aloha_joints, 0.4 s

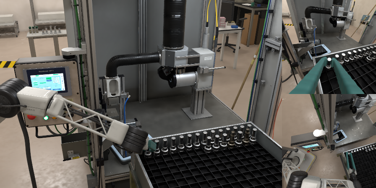R joints -19 45 66 53 77 -106, 932 633 863, -24 74 -63, 95 31 0, 22. Torso joints 170. Camera 1518 -487 1767, -44 79 -43, 87 48 0
[-0.328, 0.777, 1.160, 0.924, 1.335, -1.857, 0.12, 0.170]

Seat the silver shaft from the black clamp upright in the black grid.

[-0.328, 0.776, 1.162, 0.924, 1.334, -1.858, 0.19, 0.170]
